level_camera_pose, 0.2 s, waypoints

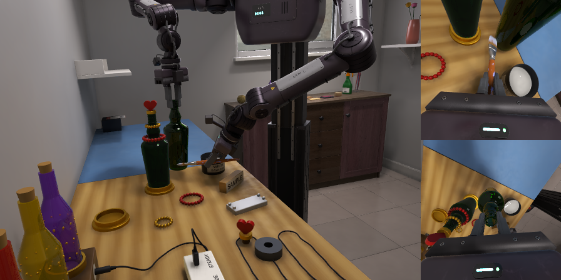R -135 161 1060, 0 100 0, 70 0 71, 26. L -26 361 998, -56 78 28, 20 -20 96, 10. Base. Camera 429, -2 27 96, 100 6 0
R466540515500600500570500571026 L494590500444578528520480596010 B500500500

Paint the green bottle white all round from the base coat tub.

R467540515500600499571500571000 L494585499444578528520480596000
